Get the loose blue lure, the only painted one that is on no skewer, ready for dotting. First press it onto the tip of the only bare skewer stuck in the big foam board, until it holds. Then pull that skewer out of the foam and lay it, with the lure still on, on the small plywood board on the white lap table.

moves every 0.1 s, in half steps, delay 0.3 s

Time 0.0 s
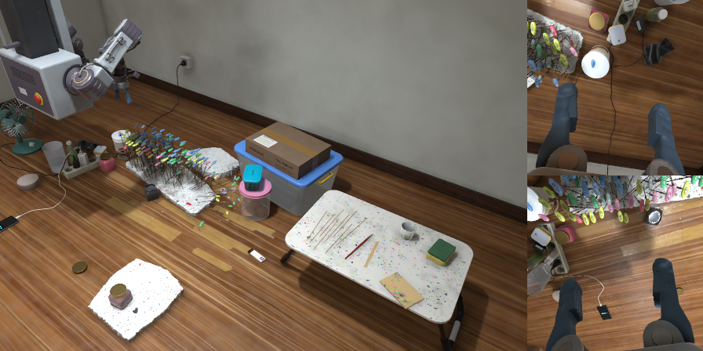C536 R341706670500600500582500442072e373616635 L279704718500600500418500558072e270596686

hold
B504501494
B515502480
B528503462
B539503447
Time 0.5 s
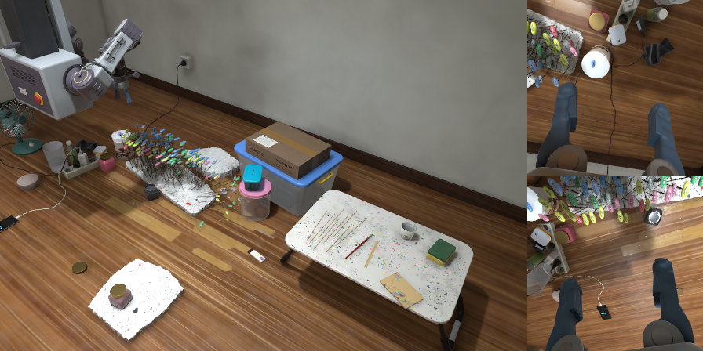C536 R341706670500600500582500442072e373616635 L279704718500600500418500558072e270596686

B545503439
B546503439
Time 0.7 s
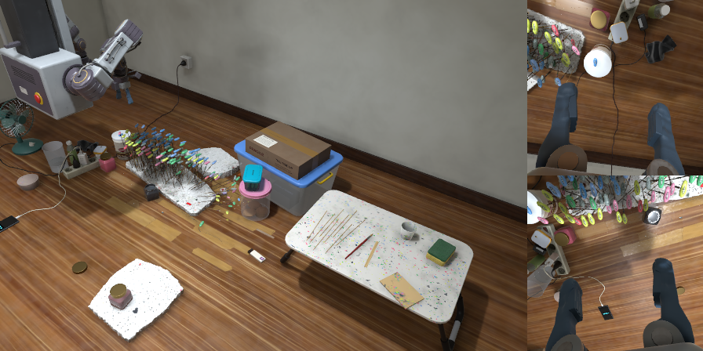C536 R344706671500600500579500439072e374616635 L283704721500600500421500561072e273596688

B540503447
B528503461
